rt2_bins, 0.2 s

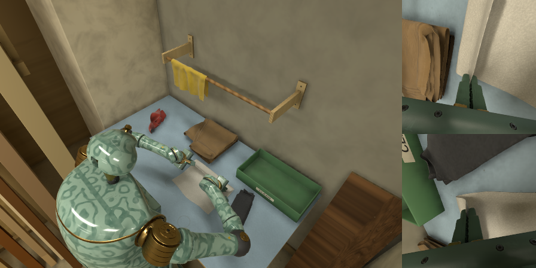R 521 -117 43, 57 -1 -82, -82 0 -57, 2. L 520 143 43, 57 2 -82, -82 1 -57, 2. Base. Camera -45 -548 1158, 49 52 -70, 71 -70 -2

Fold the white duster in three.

0 118 128 120 128 128 128 255 118 128 119 128 127 127 255 128 128 128
